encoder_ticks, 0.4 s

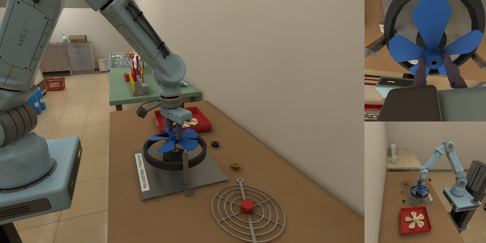R joints 27 30 28 116 -34 45 -18, 504 -41 123, 0 0 -100, 37 -93 0, 32. Torso joints 522. Base. Camera 356 -621 429, 28 87 -41, 95 -31 -2
2350,2393,2362,3369,1667,2555,1840,32,522,0,0,2048

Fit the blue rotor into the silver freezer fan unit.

2343,2404,2354,3374,1662,2537,1854,24,522,0,0,2048
